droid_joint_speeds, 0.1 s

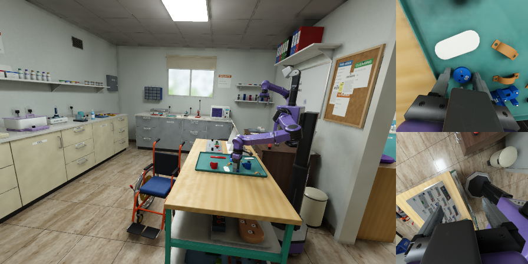R joints 156 52 64 112 90 129 -100, 361 -199 462, 0 0 -100, -94 -35 0, 94. L joints 111 128 53 105 -82 -89 20, 229 605 19, 0 0 -100, 17 -99 0, 54. Torso joints 823. Base. Camera -231 1651 523, 61 -77 -22, -78 -63 5

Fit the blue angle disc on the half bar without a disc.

[-0.01, -0.02, 0.00, -0.01, 0.01, -0.01, 0.01, 0.00, 0.01, -0.01, -0.02, -0.04, 0.00, 0.02, -0.03, 0.43, 0.000, 0.000, 0.000, 0.00]
